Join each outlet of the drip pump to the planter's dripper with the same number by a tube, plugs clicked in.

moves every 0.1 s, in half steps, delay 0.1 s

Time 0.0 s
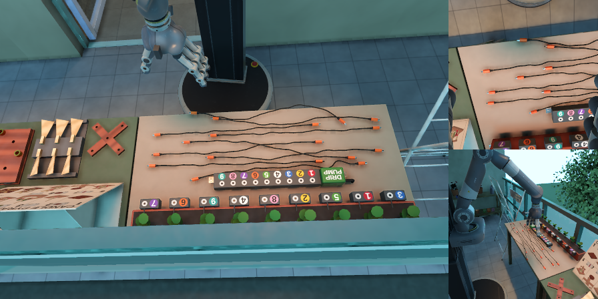C565 R449669393500600500599500485152t500408676i530590678m500590678r470590678e467542471

hold
Ri500503499r500503499
Ri500513494r500513494
Ri500520490r500520490
Ri500528483r500528483
Ri500522485r500522485
Ri500512491r500512491
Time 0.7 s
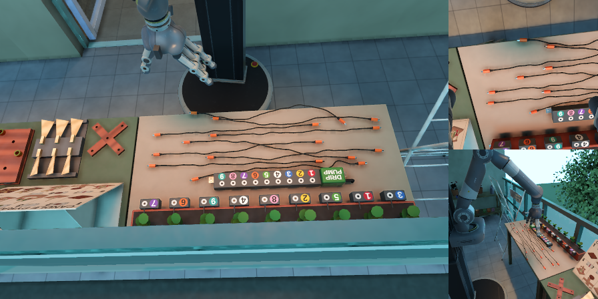C565 R449669393500600500599500485152t500407676i530615665m500590678r470615665e467542471

Ri500506494r500506494
hold
Ri500503497r500503497
Ri500503497r500503497 B500500503
Ri500503497r500503497 B500500510
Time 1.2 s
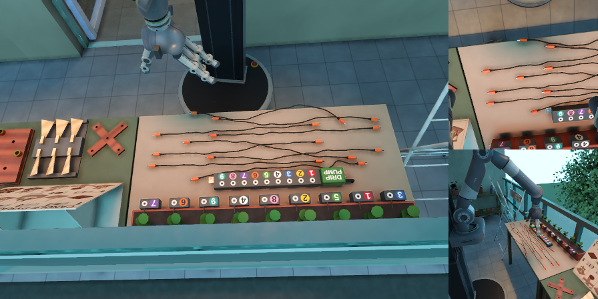C565 R449669393500600500599500485152t500407676i530620661m500590678r470620661e467542471

Ri500503497r500503497 B500500520
Ri500503497r500503497 B500500531
R502500499i500503497r500503497 B500500540
Ri500506494r500506494 B500500548
R502500501i500507494r500507494 B500500556
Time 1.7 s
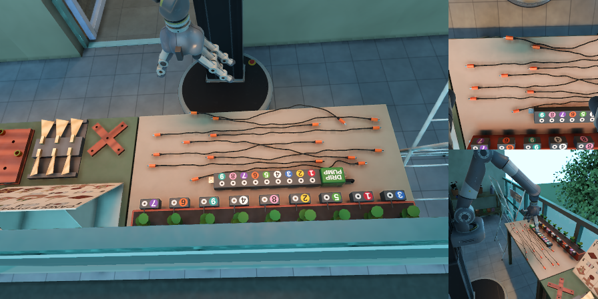C565 R464669391500600500600500496152t500407676i530618663m500590678r470618663e472542471

B500500563
Ri500504497r500504497 B500500567
Ri500503497r500503497 B500500572
R500500500 B500500576
R502500499 B500500577
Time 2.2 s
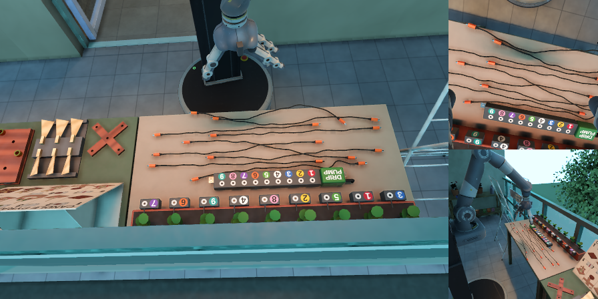C565 R499669393500600500598500522152t500407676i530623658m500590678r470623658e486542472

B500500577
B500500577
B500500575
B500500572
B500500567
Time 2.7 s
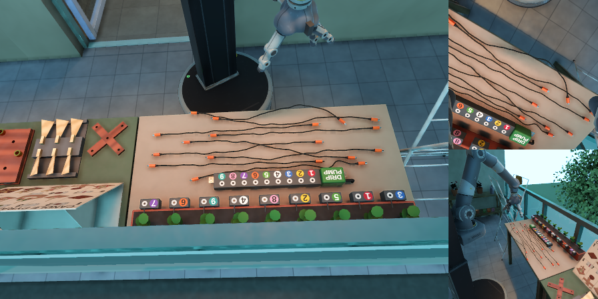C565 R535669405500600500588500547152t500407676i530625657m500590678r470625657e502542478

B500500561
B500500554
R498498499 B500500546
B500500537
B500500528
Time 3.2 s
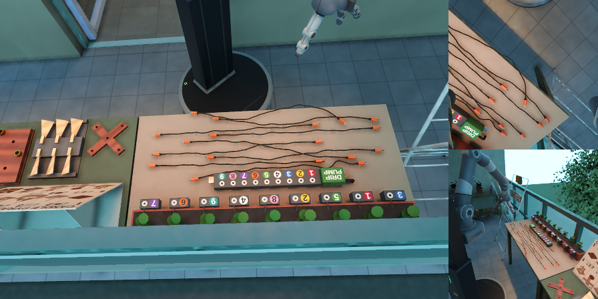C565 R560669422500600500575500566152t500407676i530625657m500590678r470625657e513542486

B500500519
B500500509
R498500499 B505500502
B516500500
B531500499
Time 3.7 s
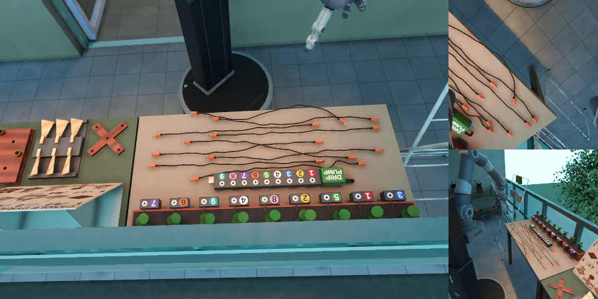C565 R567669427500600500571500571152t500407676i530625657m500590678r470625657e516542488

B543500499
B552500499
B557500500
B558500500
B554500500
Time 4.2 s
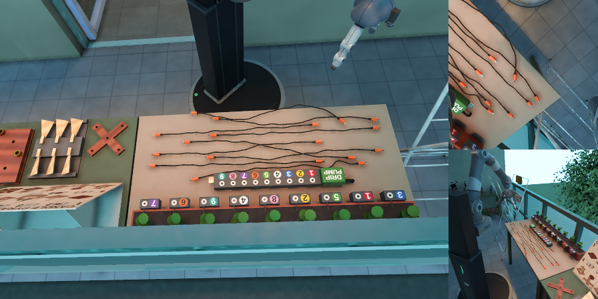C565 R587669407500600500571500571152t500407676i530625657m500590678r470625657e533542471

B547500500
B537500500
B524500499
hold
R497498503 B501500493
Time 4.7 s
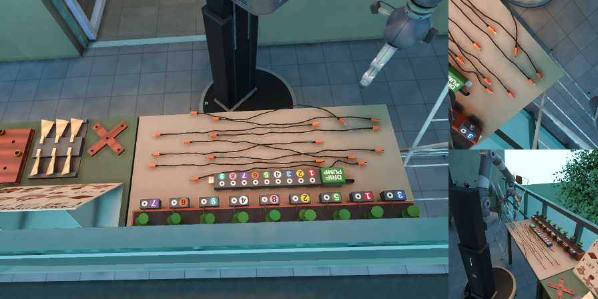C565 R601669392500600500571500570152t500407676i530625657m500590678r470625657e549542454

B499500482
B499500469
R499502496 B500500457
B500500447
R498500499 B500500439
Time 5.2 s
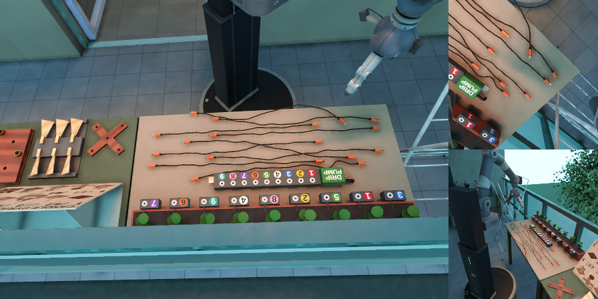C565 R589669383500600500578500562152t500407676i530625657m500590678r470625657e546542450

B500500433
R499500498 B500500429
B500500427
R498498501 B500500427
B500500430
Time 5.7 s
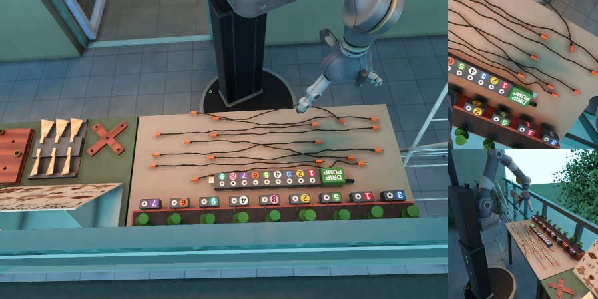C565 R556669365500600500592500539152t500407676i530625657m500590678r470625657e533542442

B500500434
B500500442
B500500451
R502500501 B500500461
B500500472
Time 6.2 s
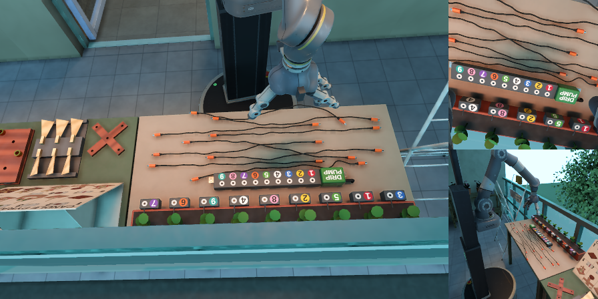C565 R526669357500600500599500517152t500407676i530625657m500590678r470625657e520542437

B500500485
R502500499
hold
R502500499
hold
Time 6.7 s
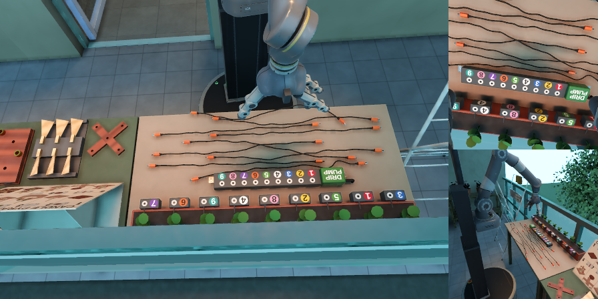C565 R521669357500600500599500513152t500407676i530625657m500590678r470625657e517542437

hold
hold
R500508500e500508500
R500522500e500522500
R500536500e500536500
R500546500e499542498
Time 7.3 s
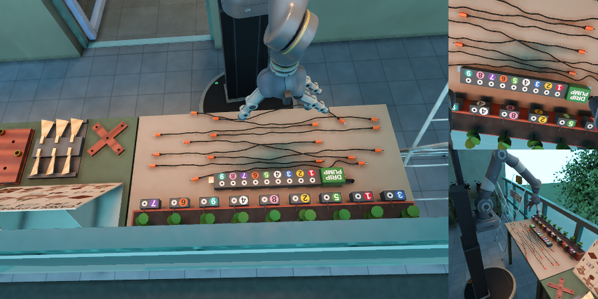C565 R522672357500600500599500513152t500407676i530625657m500590678r470625657e518544437

R500550500e501544496
R500546500e501542498
R500542500e500540500
R500540500e500540500
R500538500e501540502
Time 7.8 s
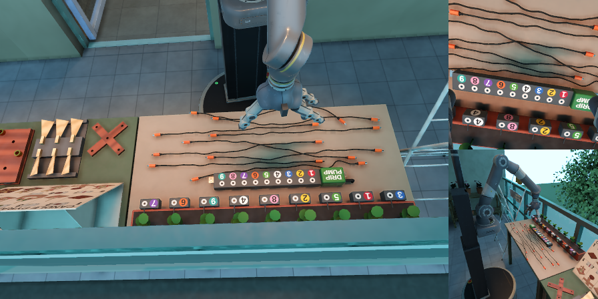C565 R522685357500600500599500513152t500407676i530625657m500590678r470625657e518556436

R500536500e499540504
R500528500e498538509
R500514500e500522506
hold
hold
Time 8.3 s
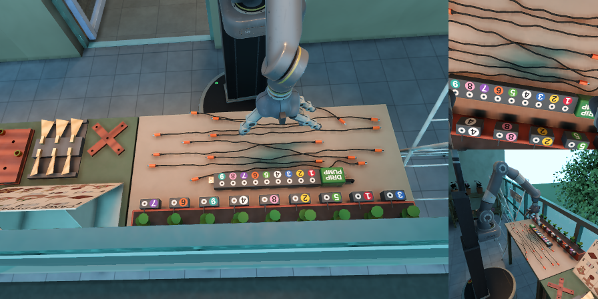C565 R522693357500600500599500513152t500407676i530625657m500590678r470625657e518566437

hold
hold
R501500502500524500500t500502500m500499500
R498500501500550500500t500510500m500490500
R500500500500570500500t500512500m500488500
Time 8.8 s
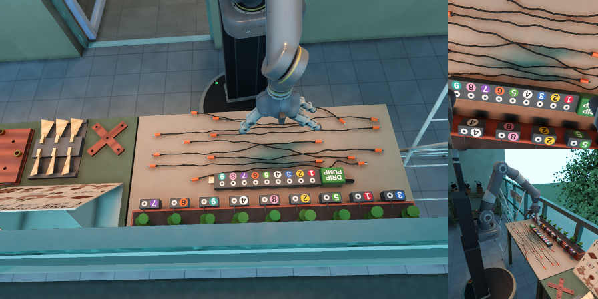C565 R522693357500600500600500505152t500408676i530625657m500590678r470625657e518566437

R500500500500586500500t500511499m500489499
R500500500500596500500t500509499m500490499
R500500500500600500500t500507500m500489500
R500502500500602500500t500506500m500488500
R501502502500602500500t500507500m500488500
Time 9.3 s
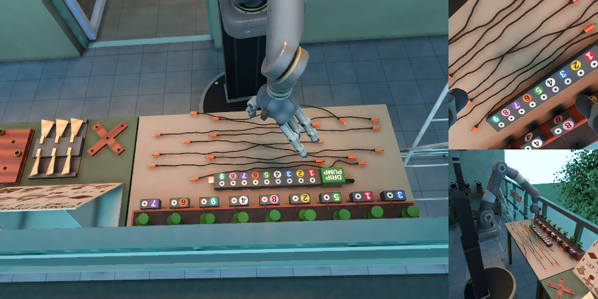C565 R522693357500600500571500429125t500423676i530625657m500572678r470625657e522566437

R501500502500602500500t500507500m500488500
R500500500500602500500t500508500m500488500
R500500500500602500500t500508499m500488500e529506501
R500500500500602500500t500509499m500488498
R500500500500598500500t500509500m500488493
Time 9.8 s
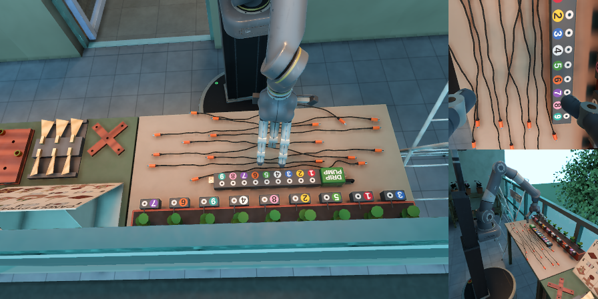C565 R521693357500600500478500402097t500433676i530625657m500554678r470625657e528567437

R500500500500592500500t500509500m500488487
R500500500500580500500t500510500m500487484
R502500499500564500500t500510500m500489489
R504502499498536501500t500510498m500489494
R510506499498512501500t500512491m500490499
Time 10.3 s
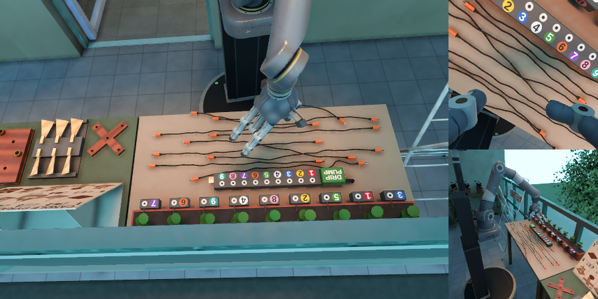C565 R522693357500600500413500450064t500446676i530625657m500533661r470625657e534569438

R518508499498506499500t500512487m500495500
R528512497493510498500t500512484m500495500
R538516494491516496500t500511489
R550520493488522495500t500508494m500497500
R558524493486526493500t500507498
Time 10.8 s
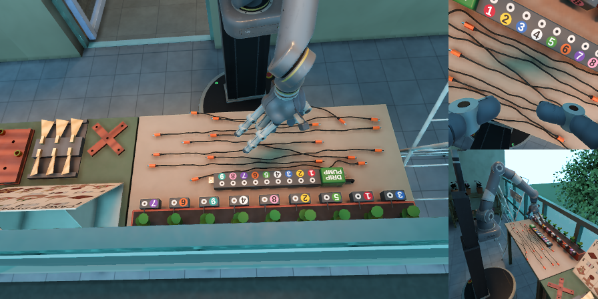C565 R528696356502600495407500462035t500465659i530625657m500523660r470625657e537569439

R562526492483530492500t500505500
R562526492483532490500t500506501
R560526493482530488500t500503500i500499501m500497499r500499501
R559526495484530488500t500506498i500495505m500491496r500495505
R558524493486530485500t500501500i500499500m500498499r500499500
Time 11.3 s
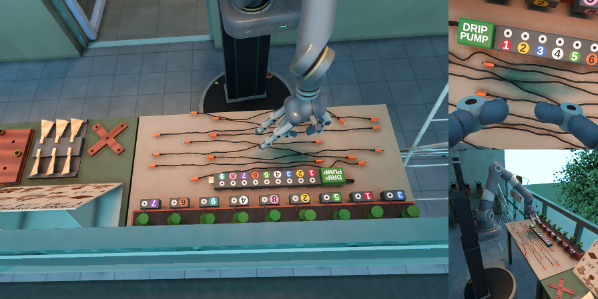C565 R545703353506598480401504490025t500473658i530625657m500522660r470625657e543570441

R558524493486530485500t500505498i500496503m500494497r500496503
R556522494487532483500t500501501i500503498m500505502r500503498
R554522494491532482500
R554522492493530481500
R556522492494530479500
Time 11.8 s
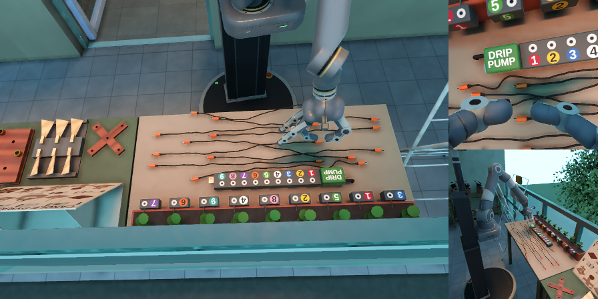C565 R560709351512594467403518516018t500477657i530623658m500518658r470623658e549573441

R554522494496530478500
R552522495501528479500e510514483
R552520493503528479500e514516482
R554520492507528480500e516518481
R550520493511528479500e523522484
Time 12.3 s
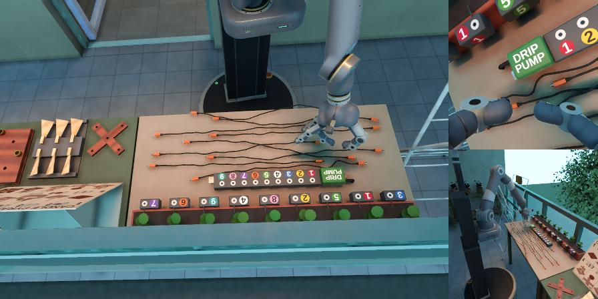C565 R577716349520590461419538545022t500476658i530625657m500521660r470625657e552577437

R548518494513528480500e530524490
R546518494514526482500e533526491
R544518495518524483500e535530491
R542518495521526484500
R538518494521526486500
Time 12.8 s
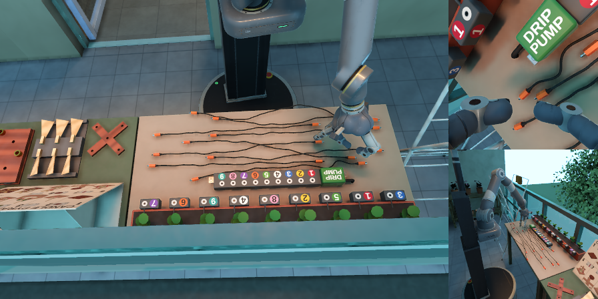C565 R590722348526591467442542570022t500476658i530625657m500521660r470625657e561584434

R536520495523524486500
R534522495524524488500
R530522494524524490500
R528524497527522491500
R524526496527522491500
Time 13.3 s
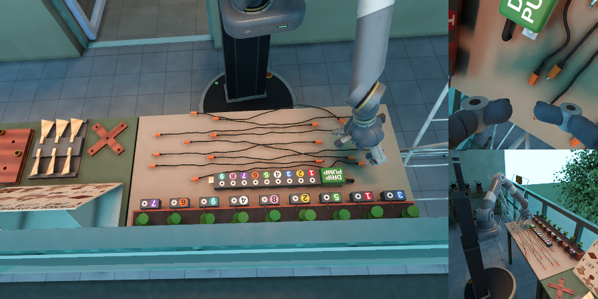C565 R600728347531593481467529590022t500476658i530625657m500521660r470625657e570594430

R519528495527524493500
R516528498526522495500
R510530499524520496500
R504532499522518496500
R502528499514512498500
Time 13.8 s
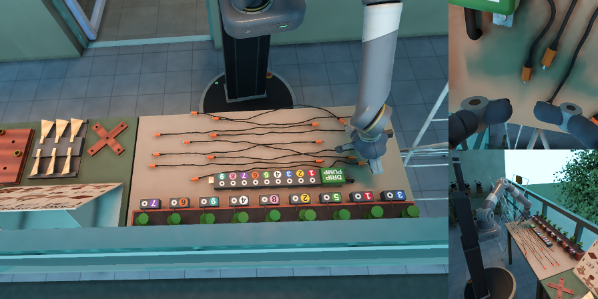C565 R606736346533594498489506599022t500476658i530625657m500521660r470625657e574607422

R502520499506506500500
R500510500502502499500
hold
hold
hold
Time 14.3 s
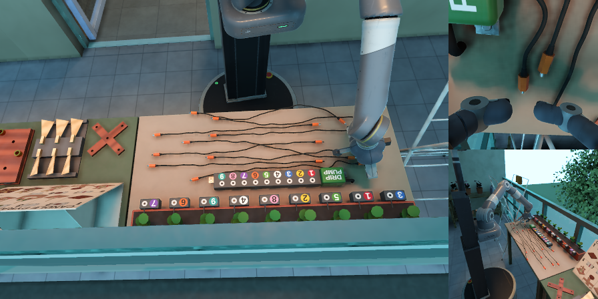C565 R606741346534594503495498600022t500476658i530625657m500521660r470625657e575612419

R502508499
R504516499
R504524499501498502500
R504528499
R500530500
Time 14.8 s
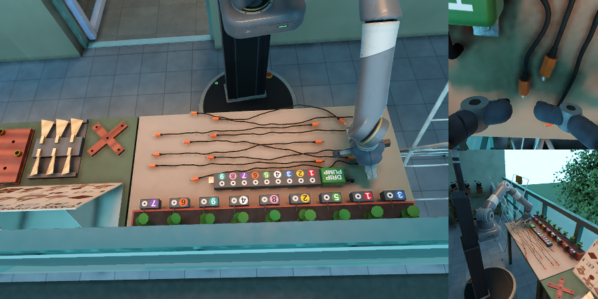C565 R607744346534594504495498600022t500476658i530625657m500521660r470625657e576614418

R497528503
R489518505
R485508504
R485508504
R486508502i500498502
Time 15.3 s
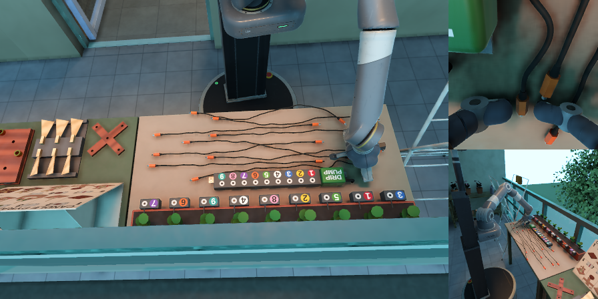C565 R605749347533594504494498600021t500477657i530626655m500521660r470625657e576617416

Ri500497503
Rt500499502
Rm500501501
Rt500498502i500496504
Rt500503502i500497503m500497501
R496506501t500504501i500498502m500495500
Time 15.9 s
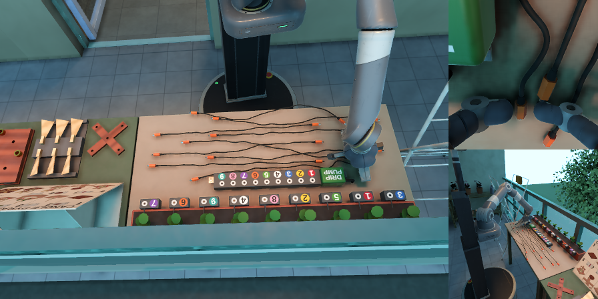C565 R604749347533594504494497600021t500477657i530626655m500521660r470625657e575617416

R496504501
R498504501t500503501m500495500
Rt500503500m500495500
Rm500495500
Rt500503500m500495500
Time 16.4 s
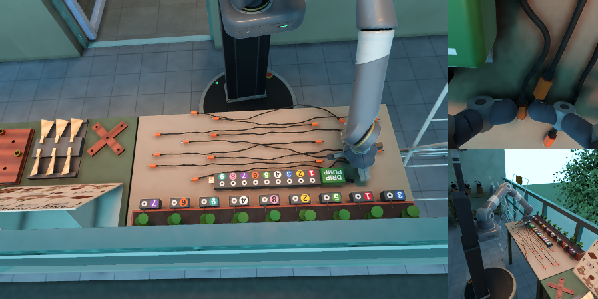C565 R603749347533594504495497600009t500482657i530626656m500514660r470625657e575617416

R500498500t500499501m500499500
R500490500t500501499i500497503m500496497r500498502
R498482501i500496503r500495504
R496474501498498501500t500503498i500496503m500494497r500494505
R485466500495496503500t500504498i500496503r500494505
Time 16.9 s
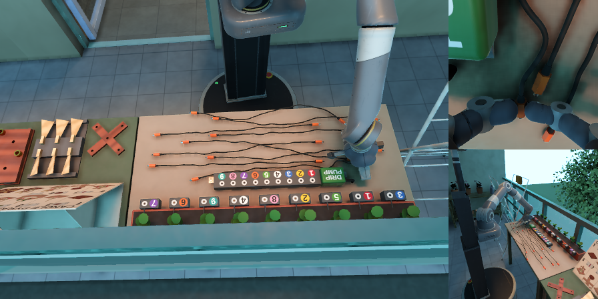C565 R603747347533594504494498600006t500482658i530622659m500512659r470621660e575615416

R472458497491494506500t500505498i500492506m500494498r500492506
R453454496487490512500m500493497r500492506
R436456494482486517500t500506498i500492506m500493497r500493505
R426460492478486520500t500506497i500492505m500491496r500493504
R421464491476486521500t500507497i500492505m500490495r500495503
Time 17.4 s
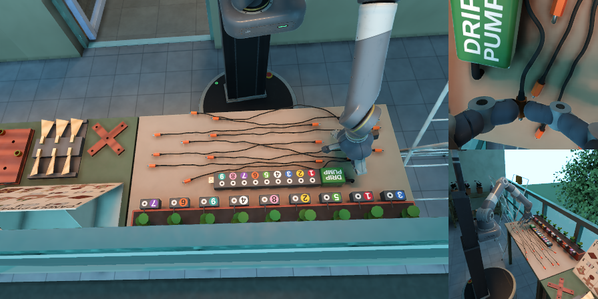C565 R591735345523597494484510598004t500483658i530613666m500511660r470611667e573604423

R419466492477486523500t500507496m500489494r500496502
R417466492475488523500t500508496i500498502m500488494
R416466493475488523500m500487493
R413466492475488525500t500509495i500501500r500501500
R415466491476490527500m500486492r500502499
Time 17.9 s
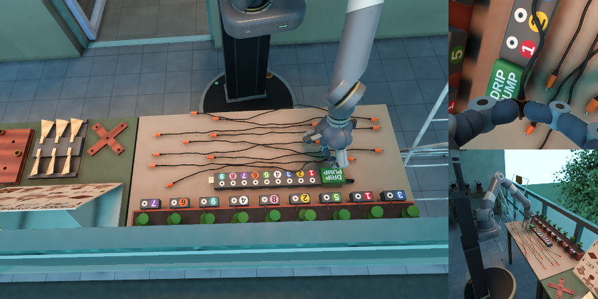C565 R569726343507597475470526592004t500483658i530607670m500511660r470606670e570592433

R415466491476492527500t500510494m500485491
R414468493476494527500
R410470494478494526500t500511493m500484490r500499501
R408472495478496528500
R408474497478496528500t500512493i500499500m500483489r500498501
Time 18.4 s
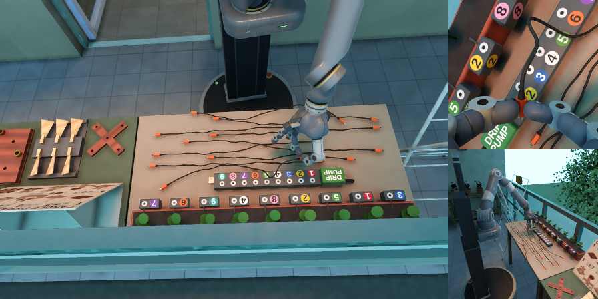C565 R542716340486586452453537580004t500483658i530608670m500511660r470608670e567585440

R409478499479496530500
R405480500481498532500t500513492i500498501m500481488r500498501
R407482501481498532500i500497502r500498501
R408482503481500532500m500480487r500497502
R408484503484500533500e523526484
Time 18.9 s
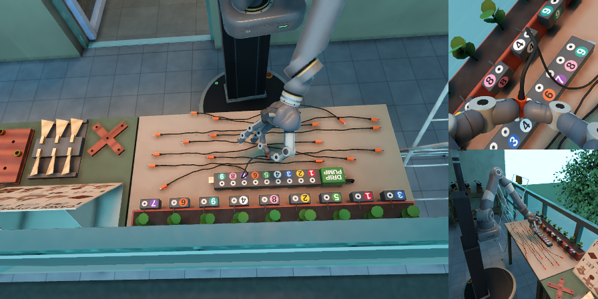C565 R516709340465569436440536571004t500483659i530605671m500511660r470605671e562582438

R410484503486500535500t500514491i500497501m500479486r500497501e529536478
R411492498488500534500e530548465
R410502494488500534500t500515490i500497501m500477485r500498501e530562449
R420524486488498534500e518576427
R432544478490498534500t500516490i500498501m500476484r500498502e504590410
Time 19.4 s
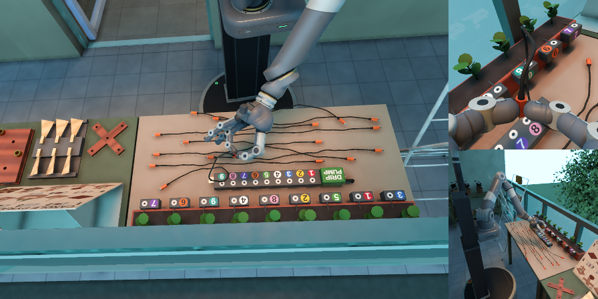C565 R492706339449549429430524567004t500483659i530601673m500511660r470601673e567592429

R451562471491500535500e497604408
R470574471493500535500t500517489i500496502m500476483r500496502e497616416
R483574473493498531500t500518488i500496502m500475482e511620439
R492564475494498524500t500518487
R495548481496500516500t500519487i500498501m500474481r500498501
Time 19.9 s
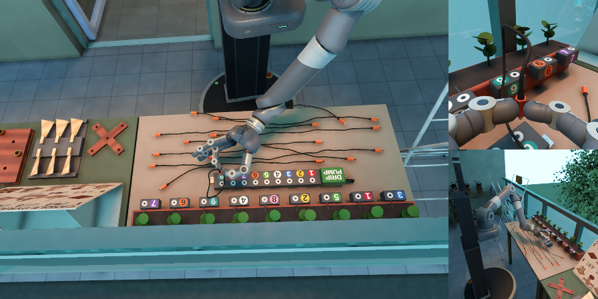C565 R479724331438523425424504565004t500483659i530597675m500510660r470597675e568621407

R496534486498500509500t500517488i500498501m500476483r500497501
R497522490t500516489i500497501m500478485
R498516494t500513491i500495502m500483489r500495502
R501508496t500510493m500488493
R500504500i500499501r500499501
